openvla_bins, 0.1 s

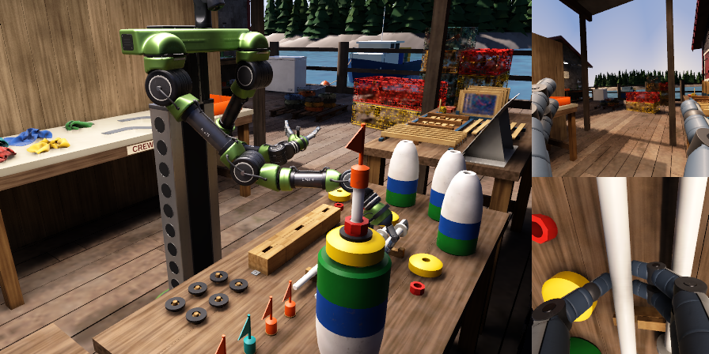R 369 228 1282, 19 96 22, -77 1 64, 14, tips 0 -15 144, 12 17 146, -12 16 146. L 165 -229 1858, 20 -66 72, 98 16 -13, 126, tips 0 75 145, 12 -74 147, -12 -74 147. Base. Camera 726, -1 -94 -34

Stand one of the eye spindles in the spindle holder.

126 114 124 134 133 111 0 128 128 128 128 128 128 128 128 128 128 128 128 128 128 128 255 128 128 128 128 128 128 128 128 128 128 128 128
